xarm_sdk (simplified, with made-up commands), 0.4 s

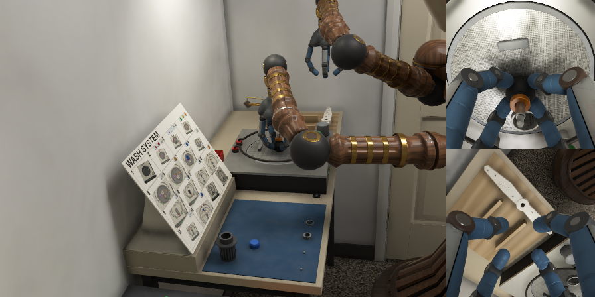R 462 -402 1107, 0 0 -100, 9 100 0, 55, tips 0 -37 179, 37 0 179, 0 38 179, -37 0 179. L 638 -46 956, 0 0 -100, 54 -84 0, 37, tips 0 28 178, 28 0 178, 0 -29 178, -29 1 178. Camera 507 1494 1679, 19 -88 -43, -98 -17 -10
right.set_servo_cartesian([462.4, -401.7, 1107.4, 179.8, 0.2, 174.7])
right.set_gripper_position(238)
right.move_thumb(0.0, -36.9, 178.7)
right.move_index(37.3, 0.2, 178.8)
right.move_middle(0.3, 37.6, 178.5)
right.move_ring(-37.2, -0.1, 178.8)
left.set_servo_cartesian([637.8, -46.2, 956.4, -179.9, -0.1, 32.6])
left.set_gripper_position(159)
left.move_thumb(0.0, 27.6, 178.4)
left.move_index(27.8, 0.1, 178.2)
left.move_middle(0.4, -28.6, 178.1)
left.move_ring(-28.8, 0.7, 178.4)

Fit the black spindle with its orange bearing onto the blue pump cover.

right.set_servo_cartesian([462.3, -401.7, 1107.2, 179.9, 0.2, 174.7])
right.set_gripper_position(239)
right.move_index(38.4, 0.2, 178.6)
right.move_ring(-37.3, -0.1, 178.9)
left.set_servo_cartesian([636.7, -45.3, 954.8, -179.9, -0.2, 34.4])
left.set_gripper_position(163)
left.move_thumb(0.0, 28.6, 178.4)
left.move_index(29.0, 0.2, 178.4)
left.move_middle(0.5, -29.9, 178.1)
left.move_ring(-30.0, 0.5, 178.5)
